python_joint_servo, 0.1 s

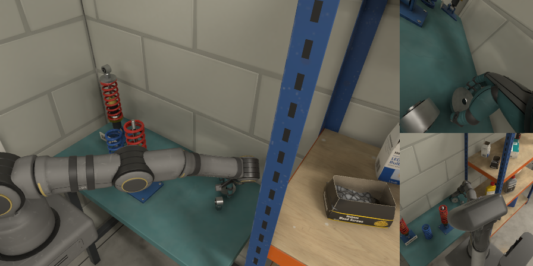R joints 39 88 12 26 27 68 -100, 569 -242 14, 0 0 -100, 64 77 0, 50, tips 13 9 105, 19 70 105, 3 72 105. Torso joints 519. Base. Camera -43 -564 785, 64 46 -62, 59 -81 1
arm.servo_j([0.683, 1.541, 0.203, 0.452, 0.479, 1.180, -1.749])
arm.gripper.move(0.050)
arm.move_thumb(0.013, 0.009, 0.105)
arm.move_index(0.019, 0.070, 0.105)
arm.move_middle(0.003, 0.072, 0.105)
torso.move(0.519)
base.move(0.000, 0.000, 0.000)

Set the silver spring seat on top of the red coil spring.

arm.servo_j([0.686, 1.518, 0.204, 0.480, 0.480, 1.175, -1.750])
arm.gripper.move(0.035)
arm.move_thumb(0.015, 0.035, 0.100)
arm.move_index(0.018, 0.053, 0.103)
arm.move_middle(0.004, 0.062, 0.104)
